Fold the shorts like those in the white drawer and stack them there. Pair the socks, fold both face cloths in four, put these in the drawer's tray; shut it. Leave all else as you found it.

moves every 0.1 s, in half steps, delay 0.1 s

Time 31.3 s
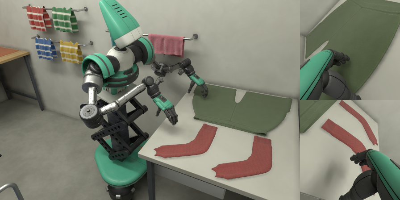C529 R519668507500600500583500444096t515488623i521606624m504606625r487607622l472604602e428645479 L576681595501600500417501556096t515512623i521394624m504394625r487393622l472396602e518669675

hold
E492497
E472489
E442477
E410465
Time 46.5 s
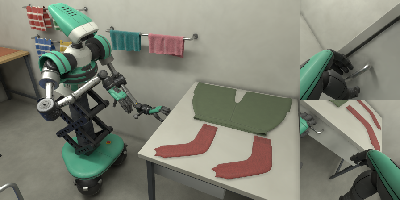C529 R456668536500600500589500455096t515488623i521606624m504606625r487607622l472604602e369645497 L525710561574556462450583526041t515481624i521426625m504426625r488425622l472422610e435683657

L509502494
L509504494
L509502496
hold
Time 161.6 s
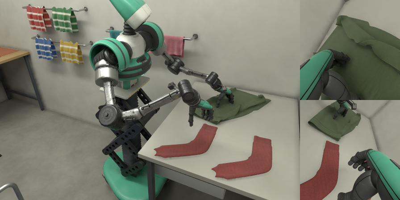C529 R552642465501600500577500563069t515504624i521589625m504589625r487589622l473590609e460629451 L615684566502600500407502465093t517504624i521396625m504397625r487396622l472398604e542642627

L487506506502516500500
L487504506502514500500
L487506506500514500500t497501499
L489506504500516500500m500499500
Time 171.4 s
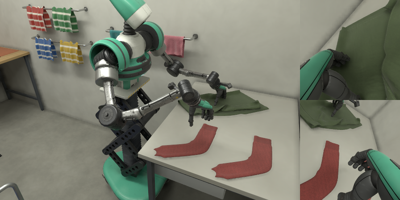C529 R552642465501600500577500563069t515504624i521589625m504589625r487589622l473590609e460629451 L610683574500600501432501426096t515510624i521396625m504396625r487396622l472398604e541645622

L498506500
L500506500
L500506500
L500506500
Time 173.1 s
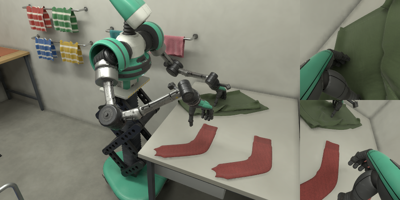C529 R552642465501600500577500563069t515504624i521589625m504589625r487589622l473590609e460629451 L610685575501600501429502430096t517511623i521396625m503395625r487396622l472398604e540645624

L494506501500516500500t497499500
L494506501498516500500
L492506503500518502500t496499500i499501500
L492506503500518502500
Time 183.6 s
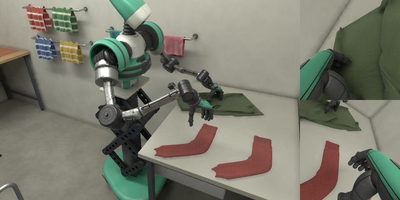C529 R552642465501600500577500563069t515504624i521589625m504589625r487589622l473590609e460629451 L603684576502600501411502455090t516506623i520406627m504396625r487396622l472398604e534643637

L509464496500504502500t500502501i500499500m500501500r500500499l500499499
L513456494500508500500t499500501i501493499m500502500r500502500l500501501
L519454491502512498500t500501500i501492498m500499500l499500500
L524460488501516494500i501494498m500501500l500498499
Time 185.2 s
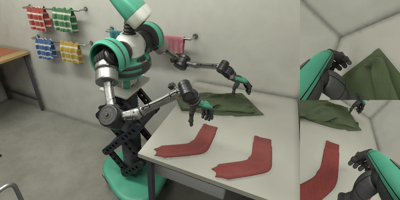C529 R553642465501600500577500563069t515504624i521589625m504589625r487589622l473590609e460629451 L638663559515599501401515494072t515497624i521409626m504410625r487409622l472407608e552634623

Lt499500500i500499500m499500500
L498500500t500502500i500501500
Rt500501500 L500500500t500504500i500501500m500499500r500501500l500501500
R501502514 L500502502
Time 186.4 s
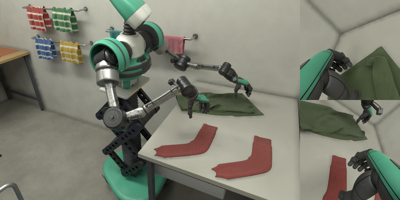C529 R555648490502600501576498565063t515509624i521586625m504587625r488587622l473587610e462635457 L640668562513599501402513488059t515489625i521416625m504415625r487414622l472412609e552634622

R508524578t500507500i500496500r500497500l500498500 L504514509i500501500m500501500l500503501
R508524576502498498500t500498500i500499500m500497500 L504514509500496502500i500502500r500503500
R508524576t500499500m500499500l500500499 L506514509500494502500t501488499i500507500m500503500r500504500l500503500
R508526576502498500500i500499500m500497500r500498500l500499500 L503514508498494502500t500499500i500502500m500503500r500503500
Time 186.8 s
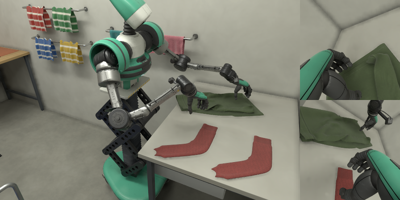C529 R556654506503600502575497566054t515514624i521582625m504584625r488583622l473585610e465639462 L641671564510599501402510485059t515490625i521418625m504416625r487416622l472414609e552635621

R509528574502496498500t500501500m500499500r500499500 L504514509499494504500t500496500i500504500m500503500r500503500l500502500
R509528574502496498500t500502500r500498500l500497500 L504514511499494504500t499502500i500499500m500503500
R507528574t501511499i500495499m500498499r500497500l500497500 L504512509500494502500i500501500m500501500l500501500
R507528574502498498500t500502500i500497500m500496500 L504514509500494502500t500498500i500502500m500501500r500501500l500502500
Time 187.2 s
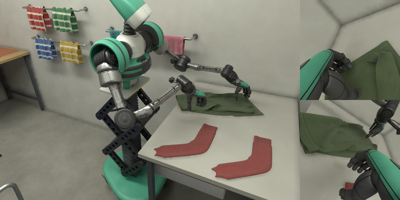C529 R558660522503600503574496567053t515514624i521581625m504582625r488582622l473583609e469643469 L642674566508600501402508480051t515486625i521421625m504419625r487419622l473417609e552635620

R509530574502496500500t500509499i500495500m500496500r500497500l500498500 L504514509500494502500t500500499i500501500m500501500l500500499
R509532574500496500500t499497500i500500501 L503514508498494502500t500496500i500502500m500502500r500502500l500502500
R509534572498496500500t500499500i500499500 L503514508499494504500t501487498i500506499m500504499r500503500l500503500
R509536572498494500500m500498500r500498500l500498500 L504514509499494504500t500498500i500501500m500503500
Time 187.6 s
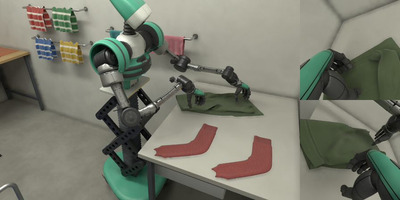C529 R560667538503600503572496569043t515519624i521577626m504578625r488578622l473581609e474646477 L642678567506600501403506476047t515483624i521423625m504421625r488421622l473419609e552635619

R511536571500494500500i500498500m500499500r500499500l500499500 L506512509t500493499i500505500m500503500r500503500l500503500
R510538569500494500500t500501500r499498500l500497500 L504514509500496502500t499504501i500499501
R510538569498494500500t500509499i500495499m500498499r499498500 L504514509501494504500t500502501i500501500
R509534559498494500500t500501500i500499500m500497500r500498500 L503512508498494502500i500499500m500501500r500501500l500501500
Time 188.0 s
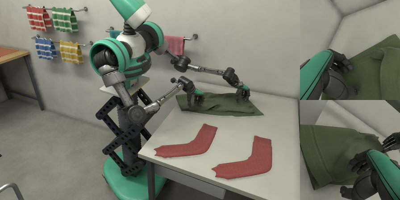C529 R563675553502600502569497572043t515519624i521575625m504577625r487577622l472578609e479648486 L643681569503600501404503472038t515479624i521426626m504424625r488424622l473422609e552635618

R507526548500496500500t500507499i500495499 L503508506498496502500t500501500m500501500
R503516528500498500500t500496501i500501501 L501506504
hold
R500500500
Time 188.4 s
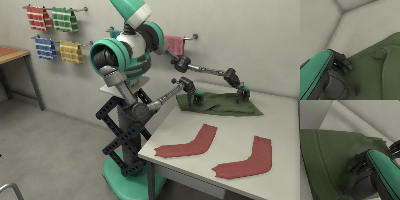C529 R564680561501600501567498574036t515522624i521573625m504574625r488575622l472577609e482649493 L644683571502600500405502470040t515481624i521426625m504425625r488425622l473423609e552635617

Ri500501500 L500498500
hold
hold
hold
L500498500
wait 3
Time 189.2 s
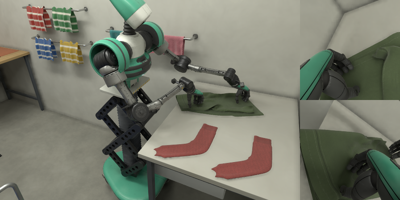C529 R564680561502600501567498574040t515519625i521574626m504574625r488575622l472577609e482649493 L644682571502600500405502470040t515481624i521426625m504425625r488425622l473423609e552635617

R500502500
L500502500
R498502500
R498502500 L500504500
R500504500 L500504500
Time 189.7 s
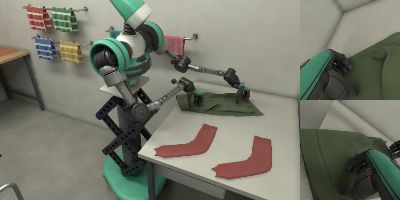C529 R564681561501600501567498574040t515519625i521574626m504574625r488575622l472577609e482649493 L644683571502600500405502470040t515481624i521426625m504425625r488425622l473423609e552635617

L498504500
R500502500 L498504500
R500502500 L500504500
R500504500 L500504500
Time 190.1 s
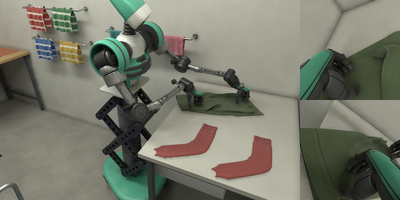C529 R564681561501600501567498574040t515519625i521574626m504574625r488575622l472577609e482649493 L644684571502600500405502470040t515481624i521426625m504425625r488425622l473423609e552635617

hold
R500502502 L500502500
L500502500
R500500500
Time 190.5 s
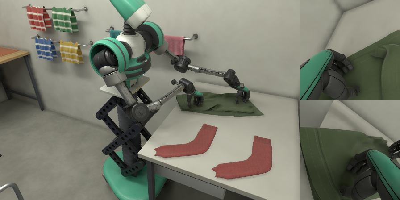C529 R564682561501600501567498574040t515519625i521574626m504574625r488575622l472577609e482649493 L644684571502600500405502470040t515481624i521426625m504426625r488425622l473423609e552635617

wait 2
R500500500 L500502500
R500502500 Li500499500
R500504500 L500504500
R500504500
hold
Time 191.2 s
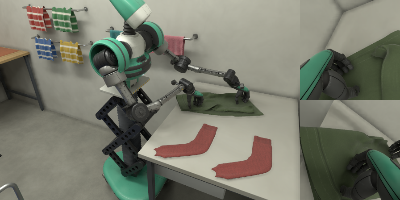C529 R564683561502600501567498574040t515519625i521574626m504574625r488575622l472577609e482649493 L644684571502600500405502470040t515481624i521426625m504426625r488425622l473423609e552635617

R500504500
Lt501501500
Li499499500
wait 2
Li500499500
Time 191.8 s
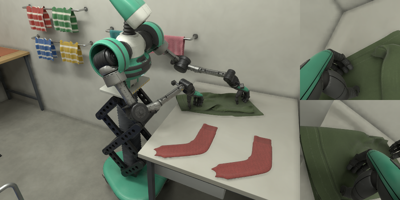C529 R564683561502600501567498574040t515519625i521574625m504574625r488575622l472577609e481649493 L644684571502600500405502470040t515481624i520426625m504426625r488425622l473423609e552636617

Ri499500499
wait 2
R500502500t500500499
Li501499501m500500501
Ri501500501
R502502500
Rt500502500r500497500l500497500
Rt500508500i500497500m500498500r500494500l500494500
R500502500t501512499i500495499m500496499 Li500499500
Rt501509499i500496499r500496500l500496500
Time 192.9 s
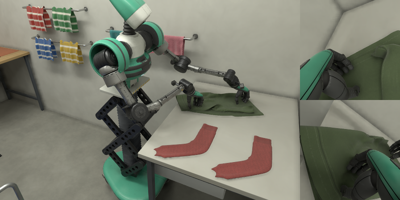C529 R564683561502600501567498574037t515521624i521573626m504574625r488572622l472574609e481649493 L644684571502600500405502470040t515481624i521426626m504426626r488425622l473423609e552636617

Rt500503500m500497500r500496500l500496500 Lt500501501m500500499
Rt500499500i500499500l500496500
Rt500498500r500497500 Li500498499
Rm500499500
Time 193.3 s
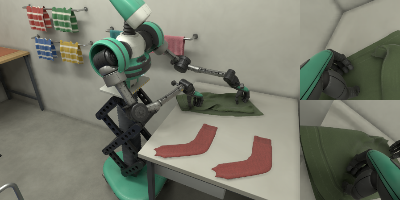C529 R564684561502600501567498574027t516528623i521570625m504570625r488567622l472569609e481649493 L644684571502600500405502470040t515481625i521426626m504426625r488425622l473423609e552636617

Rt500498501
Lm500499500
R500502500t500498500i500501500 Lt500501500
Rt500499500i500500501m500499500r500499500l500499500 Lm500499501
Li500500501
Lt501501499m500500501
R500504500
Rl500499500
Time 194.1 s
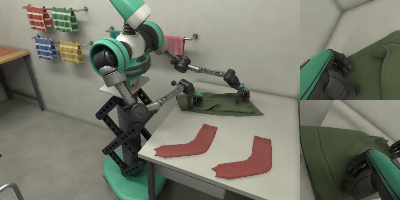C529 R564683561502600501567498574028t515526624i521570626m504569625r488564622l472567609e481649493 L644684571502600500405502470040t515481624i521425626m504426626r488425622l473423609e552635617

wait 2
Rr500499500 L500502498
R499502504500504502500 L499504494500502500500i500501500
R499502508500508502500 L500504490500506500500m500499500
R498502511500510500500m500499500 L499504486500508500500t500501501
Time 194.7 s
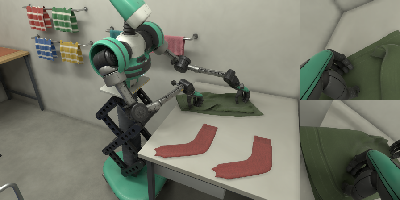C529 R564684562501600502569498573028t515526624i521569626m504568625r488563622l472566609e481649493 L644684570502600500404502471040t515481624i521425626m504426626r488425622l473423609e552636617

R496502513500510500500 L499504484500508500500
R497502515500512500500 L499504482500510502500
R497502515498512502500 L499504482500510502500
R497502515500512502500i500501500 L497504482500510500500
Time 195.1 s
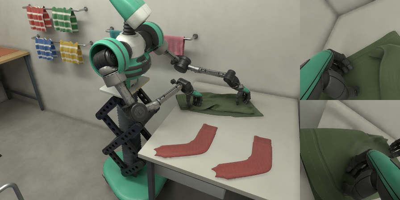C529 R563684564501600501574498567028t515525624i521568626m504568625r488563622l472566609e480651496 L644684567502600500403502477040t514481624i521426626m504425625r488425622l473423609e552635616

R497502515500510500500 L497504484500510500500
R495502515500510500500 L497504484500510500500t502501500
R495502515500510500500 L495504483500510500500
R497502515500510500500 L495502483500510500500
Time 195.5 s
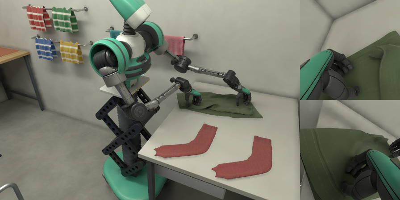C529 R562684567501600501579499561028t515525624i521568625m504568625r488563622l472566609e479652499 L643684564502600500401502484040t514481624i521426626m504425625r488425622l473423609e553635615

R497502515500510500500 L495504483500510500500m500500499
R495502515500510500500 L495504485500510500500
R495502515500510500500 L493502485500510500500
R495502515500510500500 L493504485500510500500i500500499
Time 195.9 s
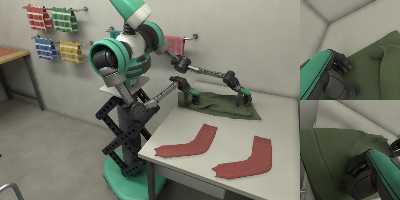C529 R561684570501600501584499555028t515525624i521568625m504568625r488563622l472566609e478652502 L642684561502600501400502491040t515481624i521426626m504425624r488425622l473423609e552636615

R495502515500510500500 L493504485500510500500m500500501
R495502515500510500500 L491504485500510502500
R497502515500510500500 L491504485500510502500
R497502515500508500500 L491504485500510500500
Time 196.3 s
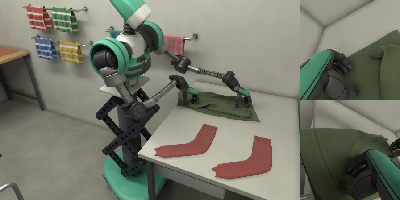C529 R561684573501600501587499548028t515525624i521568625m504568625r488563622l472566609e477653505 L641684558502600501400502498040t515481624i521425625m504425625r488425622l473423609e552636615

R495502515500508502500 L489504486498510500500
R495502515500508502500 L487504486498510500500i500501500
R495502517500510500500 L488504488500510500500i500501501
R495502515500508500500 L490504490500510500500
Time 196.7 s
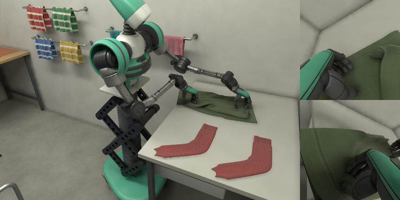C529 R560684575501600500590499543028t515525624i521569625m504568625r488563622l472566609e477654508 L639684555502600500400502505040t515481624i521426625m504426625r488425622l473423609e552636616

R497502515500508500500 L490504490500510500500
R497502515500508500500 L488504488500510500500
R495502515500508500500 L486504488500510500500
R495502515500508500500 L486504490500510502500
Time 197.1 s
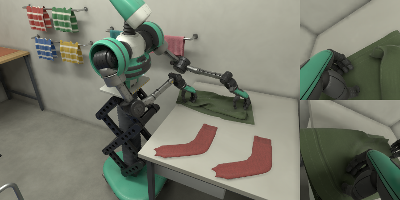C529 R559684578501600500593499537028t515525624i521569625m504568625r488563622l472566609e476654511 L636684552502600500401502512040t515481624i521426626m504426625r488425622l473423609e551637616

R497502515500508500500 L486504490500510502500
R497502515500508500500 L486506490500510500500
R496502513500508500500 L486504492500508500500i501501500
R496502511 L487504494500506502500
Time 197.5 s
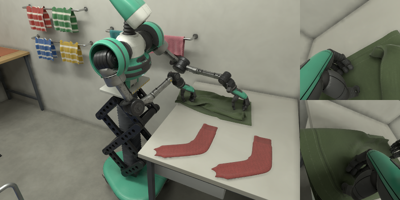C529 R558684582502600500595498531028t515525624i521569625m504568625r488563622l472566609e475654515 L634684550502600500402502519040t515481624i521426626m504426625r488425622l473423609e550637618

R497502509500504502500 L491506497500506502500
hold
R498502502500500500500
L498504500500500500500
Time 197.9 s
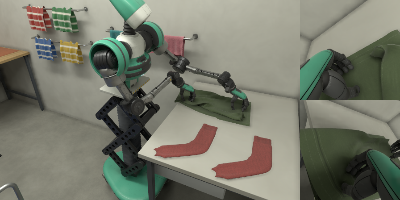C529 R558684582501600500596499529028t515525624i521569625m504568625r488563622l472566609e475654516 L633684550502600500402502522040t516481624i522426626m504426625r488425622l473423609e550637619

Li499500500
hold
R500494500e505498493 L500502500
R500476498502500498500e517494481 L500496498t500501501
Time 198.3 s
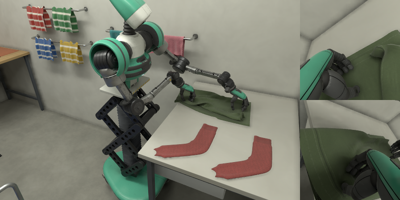C529 R558684583501600500596499530028t515525624i521569625m504568625r488563622l472566609e475654516 L633684550502600500402502522040t516481624i521426626m504426625r488425622l473423609e550637619

R499458496503498495500e527490467 L500486498500502500500i500500499
R497446492503498495500e535486455 L499478496500504500500
R492450489501500494500t500494501i500505500m500507501r500511500l500511500e533486456 L501474494500504500500
R491466483501504494500e518490464 L501474492500504502500t500499499
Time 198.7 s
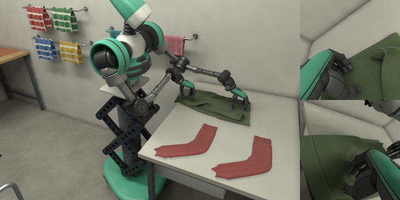C529 R557675581504600502595495530028t515525624i521570626m504568625r488564622l472566609e480652510 L632681549502600500403502523041t515482625i521426625m504425625r488425622l473423609e551637619

R490476479501506496500m500506500r500510500e506494466 L501478492i500500501
R488480476501508496500e507492462 L502482489498504500500
R487484472501508494500t500498500i500501500l500502500e503494459 L500488490498506500500t500501500i500499501l500499500
R484486466501506494500e489500463 L500492490500506500500i500499500
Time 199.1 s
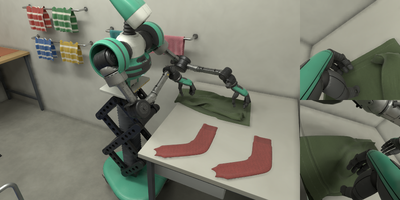C529 R555670577509600502596491525040t515520625i521574626m504575625r488575622l472577609e483650502 L633677547501600499404502526040t515481624i521426626m504425625r488425622l473423609e552636618

R483486462501506496500i500501500e480504467 L500496488500506500500m500499500r500499500
R482486456501508496500e476504466 L499496486500508498500
R479488451501508494500 L499496484500508498500t500502500i500499500m500498500r500498500l500499500
R476490447501508494500 L499496482500506500500
